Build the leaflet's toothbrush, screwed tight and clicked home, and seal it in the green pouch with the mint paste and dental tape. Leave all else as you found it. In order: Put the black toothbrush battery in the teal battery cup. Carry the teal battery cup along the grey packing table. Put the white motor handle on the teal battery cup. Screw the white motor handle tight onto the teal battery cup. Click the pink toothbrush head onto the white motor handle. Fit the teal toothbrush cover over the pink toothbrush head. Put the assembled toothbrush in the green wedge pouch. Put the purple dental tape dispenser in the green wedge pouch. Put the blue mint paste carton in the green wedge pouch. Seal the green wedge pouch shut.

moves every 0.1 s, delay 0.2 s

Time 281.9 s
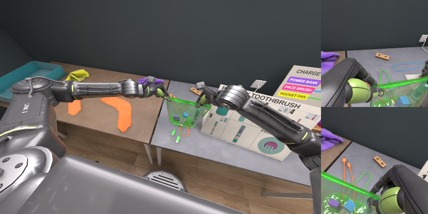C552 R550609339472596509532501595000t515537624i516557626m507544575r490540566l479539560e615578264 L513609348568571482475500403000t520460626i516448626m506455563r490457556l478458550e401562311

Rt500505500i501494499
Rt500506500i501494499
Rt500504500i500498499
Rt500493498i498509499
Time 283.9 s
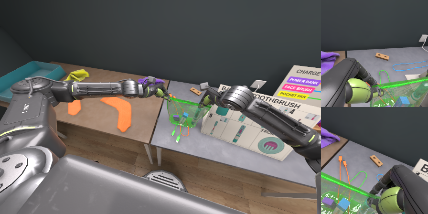C552 R554609338474596509532500595000t515538625i516554626m507544575r490540567l479539560e617577262 L513609348568571482475500403000t520460626i516448626m506455563r490457556l478458550e401562311

Ri501497499
Rt500504499i500498499
Rt500499499i500501499
R505500498t500494499i499504499
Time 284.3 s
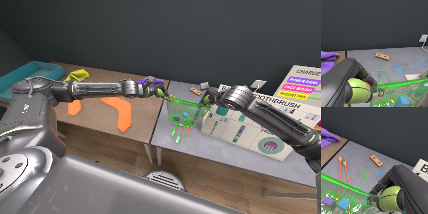C552 R554609338474596509532500595000t515540626i516554626m507544575r490540567l479539560e617577262 L513609348568571482475500403000t520460626i516448626m506455563r490457556l478458550e401562311

R513499496499501499500t500493499i499505499
R513499495499501498500t500493499
R506498497t500496500
Rt500499500i500501500
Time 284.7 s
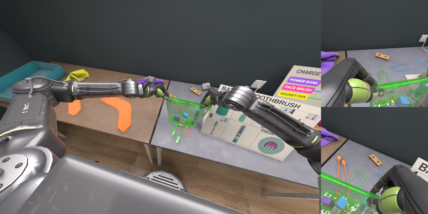C552 R556609337475596508533501594000t515537625i516558625m507544575r490540567l479539560e619577260 L513609348568571482475500403000t520460626i516448626m506455563r490457556l478458550e401562311

hold
Rt500502500i500499500
R500499499t500506500i500496500
hold
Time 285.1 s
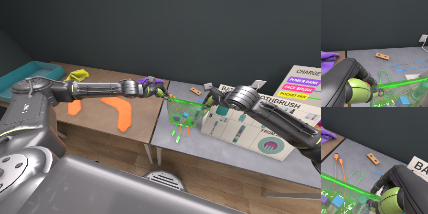C552 R558609337476597508533501594004t515533624i516560625m507544575r490540567l479539560e619576260 L513609348568571482475500403000t520460626i516448626m506455563r490457556l478458550e401562311

Rt500505500i501495500
Rt500505500i501495500
Rt500505500i501495500
Rt500506500i501494500
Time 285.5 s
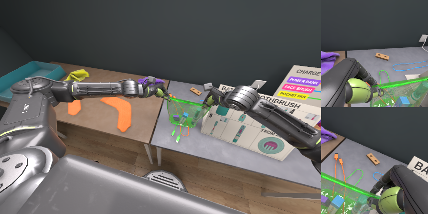C552 R558609337476597508533501594000t515539625i516556626m507544575r490540567l479539560e619576260 L513609348568571482475500403000t520460626i516448626m506455563r490457556l478458550e401562311

Rt500507499i501493498
Rt500508499i501492498
Rt500507497r500500499
Rt500506498i500496499
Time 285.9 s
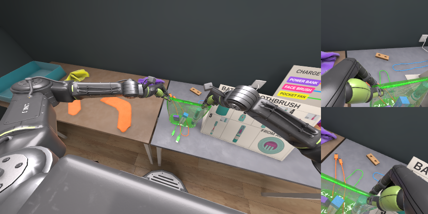C552 R558608337476597508533500594000t515539626i517554626m507544575r490540567l479539560e619576260 L513609348568571482475500403000t520460626i516448626m506455563r490457556l478458550e401562311

Rt501501498i500500499
R505500498t500496498i499506499
R512500496t500495498i499510500
R513499495t500495499i499511500e508495490
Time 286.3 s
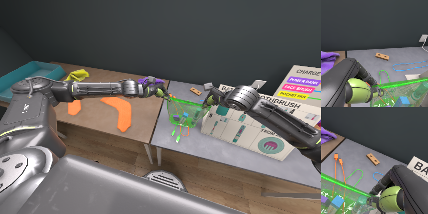C552 R558609337476597508533501594000t515538626i516553626m507544575r490540566l479539560e619576260 L513609348568571482475500403000t520460626i516448626m506455563r490457556l478458550e401562311

R506498497t500497500i500505500e505495495
Ri500499499
Ri500497499
hold
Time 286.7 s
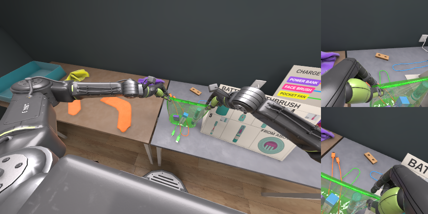C552 R562609336476597508533501594005t515533624i516563626m507544575r490540566l479539560e621575257 L513609348568571482475500403000t520460626i516448626m506455563r490457556l478458550e400562311

R500499499
Rt500505500i500496500
hold
Rt500505500
Rt500505500i501496500
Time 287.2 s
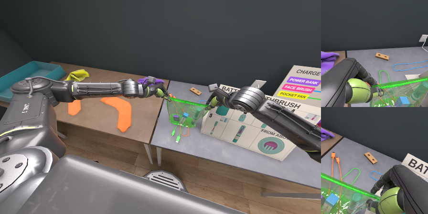C552 R562609336476597508533501594004t515533624i516560625m507544575r490540566l479539560e622575256 L513609348568571482475500403000t520460626i516448626m506455563r490457556l478458550e401562311

Rt500504500
Rt500505500i501496500
Rt499506500i500495500
Rt499507499i500494499
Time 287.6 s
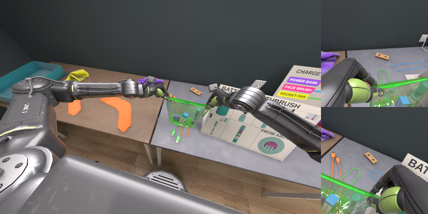C552 R562609336476597508533501594000t515539625i516556625m507544575r490540566l479539560e622575256 L513609348568571482475500403000t520460626i516448626m506455563r490457556l478458550e401562311

Rt500506499
Rt500508497i501492497m500500499
Rt501512496i502488496m500500497r500501498l500501498
Rt501516494i503484494r500500497l501500497 Lt500464483i507533482
Rm500500497r500500497l501501497 Lt498475489i504522489m500501503r500501502l500501501
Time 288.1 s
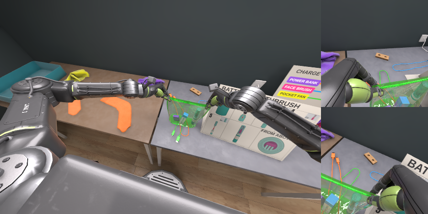C552 R562608336476597508533501594000t515540626i516555626m507544574r490540566l479539560e622575257 L513609348568571482475500403000t520460626i516448626m506455563r490457556l478458550e401562311

Rm500500497r500500497l501501497 Lt496495496i500502498m500502507r500501503l501502506
Rm500500497r500500497l501500498 Lt495507498i498488501m500500508r500501506l501503506
Rm500500497r500500497l500500498 L500498499501500501500t495509498i499489499m500499507r500501505l501501507
Rm500500497r500500497l500500498 L501497499502500507500t496510499i499490499m500500502
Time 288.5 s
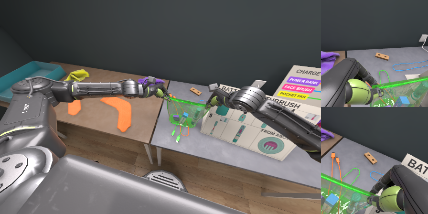C552 R562609336476597508533501594000t516540625i517555626m507544570r490540562l479540556e622575257 L513609348568571482474500403000t519461625i516447626m506457567r490458558l478460554e401562311

Rm500500497l500500498 L504497498503500514500t499505500i500497499m500500502r500500502
Rm500500497r500501497l500501498 L507497497505500520500m500500502r500500502e523484518
Rm500500497l500501498 L509497496506500523500i500501501r500500502l500500501e530481521
L510497495505500520500m500500502r500500502e531483519
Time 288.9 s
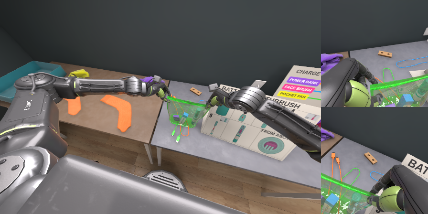C552 R562609336476597508533501594000t516540625i517555626m507544566r490540559l479540553e622575257 L513609348557581485475500403008t514470624i516437625m507456572r490459563l479461559e404560314

Rm500501498r499501499l500501499 L510498496504500515500r500500502
Rl500501499 L506498498503500508500
R499500499r499502499 Lr500501501
L499499499500500500500
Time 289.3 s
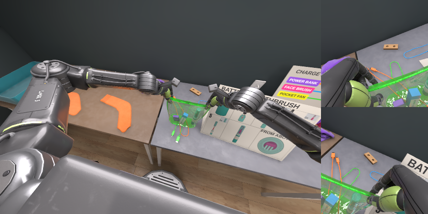C552 R562609336476597508533501594000t516540625i517555626m507544563r490541557l478541552e621575256 L516609347534594491474500403008t515469624i516437626m507456574r490459565l479461560e416554322

hold
Lt500496500i500506500
L500499499
Lt500496500i500506500
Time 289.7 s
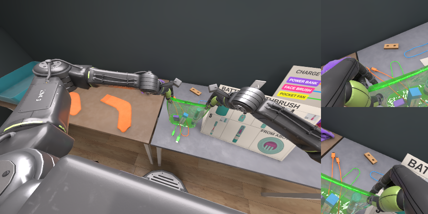C552 R562609336476597508533501594000t516540625i517555626m507545563r490543556l478542551e622575256 L516609347533594492475500403007t515469624i516438626m507456575r490460566l479461560e417553322

Lt500496500i501507499
Lt500496500
Lt500496500i501506499
Lt500496500
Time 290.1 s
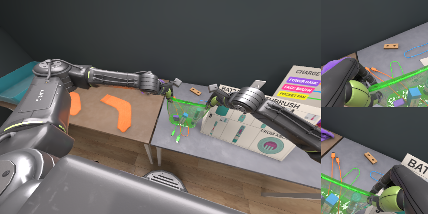C552 R562609336476597508533501594000t516540625i517555626m507545563r490543556l478542551e621575256 L516609347533594491475500403000t515465624i516444626m507456575r490460566l479461560e417553322

Lt500496500i500504499
Lt500495500i501504499
Lt500494500i501505499
Lt500493500
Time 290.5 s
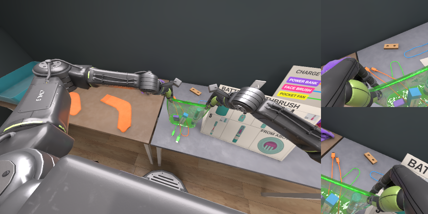C552 R562609336476597508533501594000t516540625i517555626m507545563r490543556l478542551e621575256 L516609347533594492475500403000t515462625i516447626m507456575r490460566l479461560e417553322

Lt500500499i499497499
Lt500507498i499491498
L502500498t501509497i499490497
L508499497500500501500t500508498
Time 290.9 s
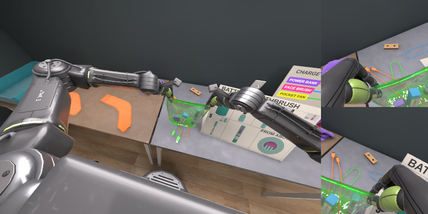C552 R562609336476597508533501594000t516540625i517555626m507545563r490543556l478542551e621575256 L516609347533594491475500403000t515460626i516445626m507456575r490460566l479461560e417553322

L513499496501500502500t500502500i500498501
L509499497i500502502
hold
L500498499
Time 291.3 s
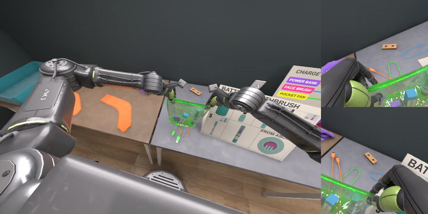C552 R562609336476597508533501594000t516540625i517555626m507545563r490543556l478542551e622575256 L520609346532594492474500403007t515468623i516437624m507456575r490460566l479461560e421553324

hold
Lt500496500i500505500
hold
Li501505500
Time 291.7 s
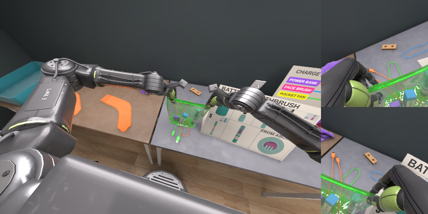C552 R562609336476597508533501594000t516540625i517555626m507545563r490543556l478542551e621575256 L520609346531595492475500403004t515467624i516439626m507456575r490460566l479461560e422553324

Lt500496500i501506500
Li501505500
Lt500497500i501506499
Lt500496500i501507498
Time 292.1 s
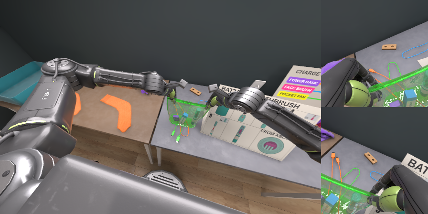C552 R562609336476597508533501594000t516540625i517555626m507545563r490543556l478542551e621575256 L520609346531595492475500403000t515462624i516445626m507456575r490460566l479461560e422553324

Lt500495500
Lt500495500
Lt500496499i500505499
Rt501515495i502485495 Lt500494498i501507498m500501499
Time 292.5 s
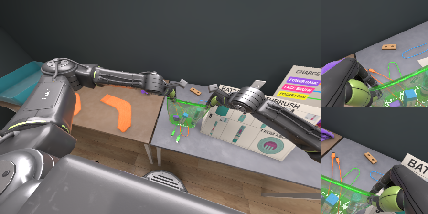C552 R562609336476597508533501594000t516540625i517555626m507545563r490543556l478542551e621575256 L520609346531595492475500403000t515462625i517447626m507456575r490460566l479461560e422553324

Rt500508497i501491497m500500502r500500502l500499501 Lt500498498i500502499
Rt500496499i499503499m500499507r500499503l501499503 Lt500506499i499490501
Rt500488499i499512499m500500508r500498508l501498507 Lt500511499i498483501
R500498499t500486499i499514499r500499505l500498504 L499498499t500511499i499486499m500500501
R502490498m500501503l500499502 L497491500t500508500i499490498
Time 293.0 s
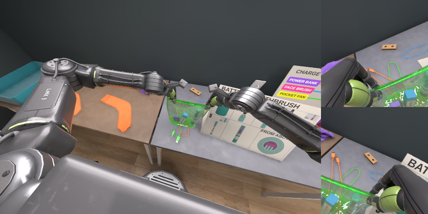C552 R562609336476597508533501594000t515539625i516555626m507544565r490542558l478541552e621575256 L520609346531595492475500403000t515464625i517448626m507457574r490460566l479461560e422553324

R503482497t499495500i499504500m500500502r500500502l500500502 L494483500t500503500
R504478497 L492478500i500498500
R505477497r500500502e502495501 L492477501e493485497
R505478497m499499501r500500502l501500501e504490500 L493479501
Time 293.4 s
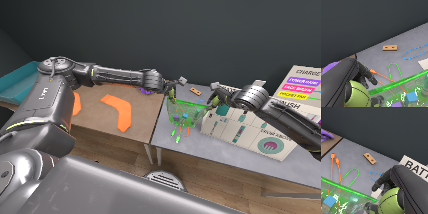C552 R563606335475597508533501594015t515526624i515568625m507545572r490541563l478540557e622573256 L519605346531595492475500403014t515474624i515433625m507457575r490460566l479461560e420552323

R504481498 L494482500
R503488499m500499501r500499501 L496489500
Rm500500501l500499501 L499496500
R500499499
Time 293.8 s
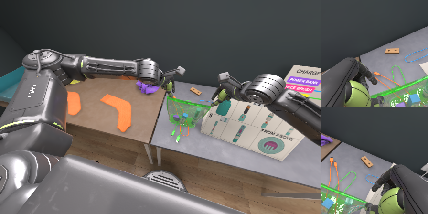C552 R565596334475597508533500594015t515526625i515567625m506544573r490541565l479540559e623568256 L516596347531595492475500403014t515474624i515433625m507457575r490460566l479461560e417546322

L500499499
R499498497t500494500i500506500 L498498498t500506500i500493500
R499490488t500488500i500512500 L491493493t500512500i500488500
R500481478 L484487488
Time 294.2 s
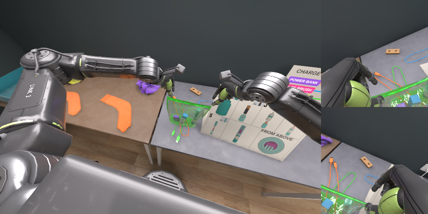C552 R565595334475597508533501594015t515526625i515567625m506544574r490540566l478539560e624568256 L516595347531595492475500403014t515474624i515433625m507457575r490460566l479461560e417545322

R500475470 L478482484
R499473466 L475479482
R499476469 L474479482
R500480476 L475480482499500500500
